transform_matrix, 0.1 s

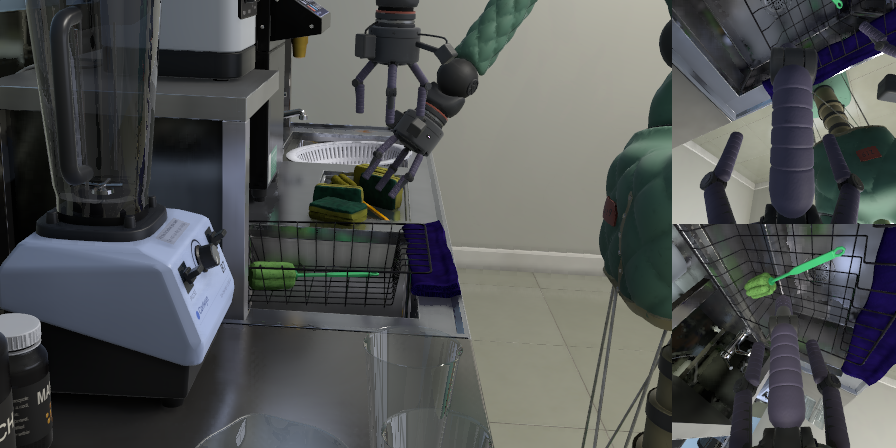R 590 -108 336, 54 27 -80, -72 -33 -61, 55. L 581 63 489, 0 0 -100, 0 -100 0, 102. Camera 587 1455 716, 5 -96 -28, -100 -7 4
right matrix: 0.425 -0.724 0.543 0.590 -0.905 -0.330 0.269 -0.108 -0.016 -0.606 -0.795 0.336; gripper: 0.055
left matrix: 1.000 -0.001 -0.002 0.581 -0.001 -1.000 0.001 0.063 -0.002 -0.001 -1.000 0.489; gripper: 0.102

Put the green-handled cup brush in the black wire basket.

done
